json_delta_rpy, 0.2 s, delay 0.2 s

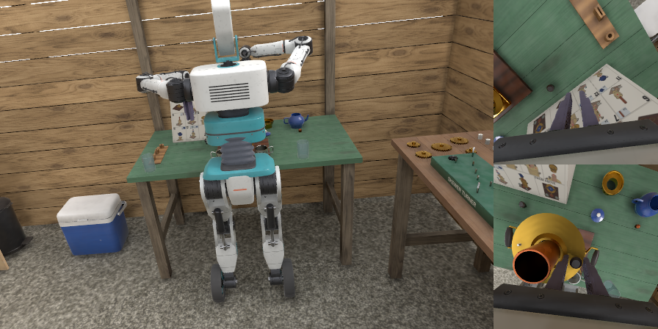R 382 -76 1022, 0 0 -100, 12 -99 0, 35. L 540 300 897, 0 0 -100, 50 86 0, 19. Base. Camera -1606 -114 1619, 89 4 -45, 0 -100 -10

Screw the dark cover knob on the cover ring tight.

{"right": {"position": {"x": -0.1, "y": 0.2, "z": 0.3}, "rotation": {"roll": 0.0, "pitch": 0.0, "yaw": 22.9}}}
